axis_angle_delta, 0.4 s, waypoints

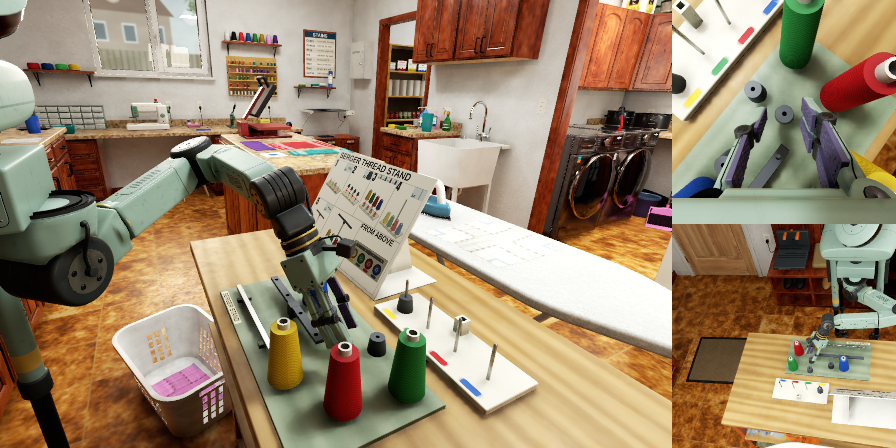R 624 -200 75, 31 -38 -87, -78 -62 0, 43. Base. Camera 382 -638 448, 42 83 -36, 89 -45 2

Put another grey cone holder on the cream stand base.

position: 0.1 -0.2 -3.7; rotation: -0.49 0.28 -0.83 0.2
base: 0.0 0.0 0.0
